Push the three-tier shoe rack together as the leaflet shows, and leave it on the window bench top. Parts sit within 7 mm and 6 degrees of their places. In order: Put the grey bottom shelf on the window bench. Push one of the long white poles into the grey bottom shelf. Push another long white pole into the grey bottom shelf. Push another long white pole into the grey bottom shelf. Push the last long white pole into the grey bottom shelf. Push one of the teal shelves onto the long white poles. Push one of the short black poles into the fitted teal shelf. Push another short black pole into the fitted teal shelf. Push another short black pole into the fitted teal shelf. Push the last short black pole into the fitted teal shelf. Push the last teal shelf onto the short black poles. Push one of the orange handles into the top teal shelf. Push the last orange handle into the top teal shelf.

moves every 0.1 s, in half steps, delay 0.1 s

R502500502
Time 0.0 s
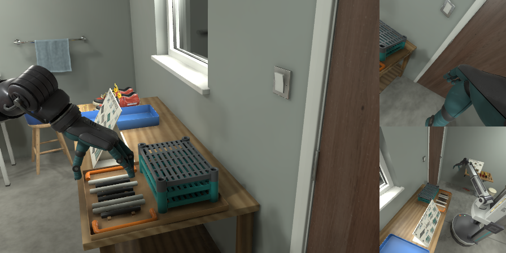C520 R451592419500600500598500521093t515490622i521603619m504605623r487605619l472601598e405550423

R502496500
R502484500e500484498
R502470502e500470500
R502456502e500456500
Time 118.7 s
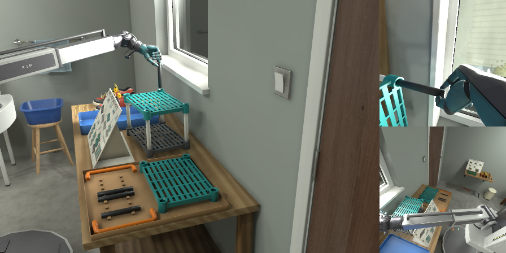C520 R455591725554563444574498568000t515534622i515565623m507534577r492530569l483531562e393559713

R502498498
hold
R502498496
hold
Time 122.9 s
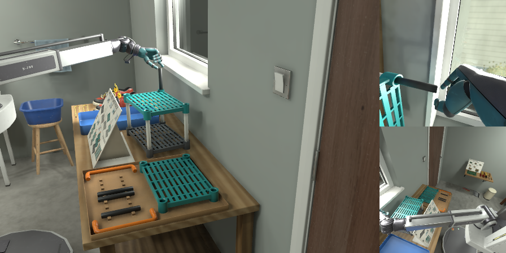C520 R456592721559558444572492569010t515528622i515569623m506536587r492531578l482532570e391563709

R512478380528488516500t500505498i501494499m500500499
R512488372528486516500t501511496i502488497m500499497r500499496l501500498
R508502372524486514500t500501500i500499500m499500500r499500500l500500501
R500518374518484512500t500505499i500496499m500499498r500499498l500500499
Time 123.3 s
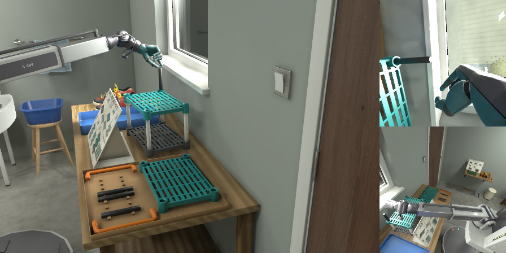C520 R458587699557573462568486572000t515534620i516561622m506536586r492531578l482532570e394555679

R494532376510482512500t501508497i501493498m500498496r500499496l501499497
R490544378504482510500t499493502i499506501m500501502r500500501l500501501
R488550378502482510500m500501503
R488550380502482510500l500501502
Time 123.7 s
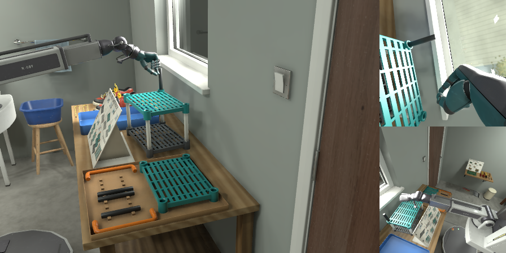C520 R456594672554580476559484579000t516540619i517556621m506535583r492530575l482531567e394559648

R488548380502480510500l500500502
R488548380502480510500i500501500
R488550382502482510500
R488550382502482510500
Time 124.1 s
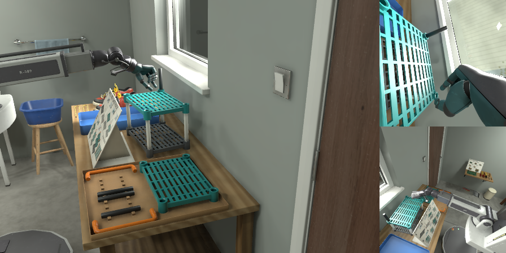C520 R454603650552584484549486586007t514529622i515566623m506536587r491531578l482532570e393566621

R488550380502480510500r500500499
R490548380502480508500
R488550382502482508500
R489552384502480510500
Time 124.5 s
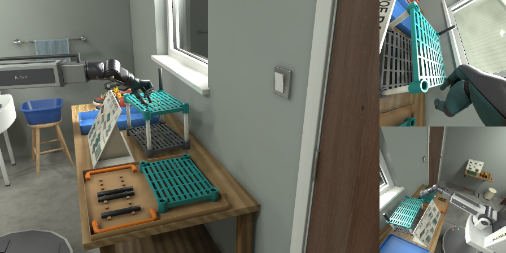C520 R450616622548588494536487592008t514529622i515566623m506536587r491531578l481532571e395574596

R487558388498478510500
R487566392494476508500
R485572396492472508500
R483576400492470508500
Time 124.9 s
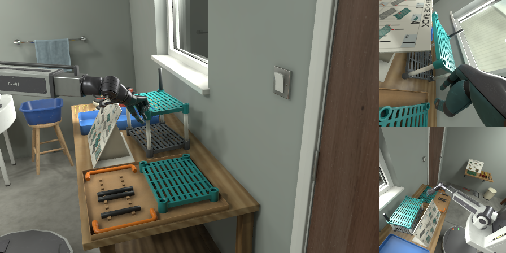C520 R447628598543590502521488597008t514529622i515566623m506536587r491531578l481532571e398583572

R481580400490468508500
R481580402490468508500
R483582400490468508500
R483580402490470508500
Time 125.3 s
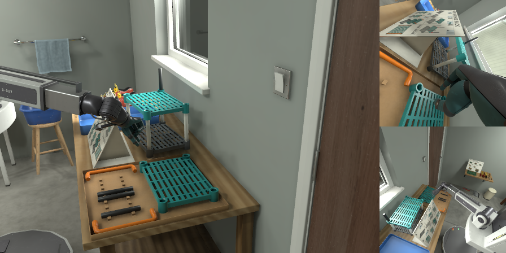C520 R442645576539592507498494600008t514529622i515566623m506536587r491531578l481532571e404595552

R483580404490470508500
R483580408490472508500
R487578426492476508500
R493574450494484506500
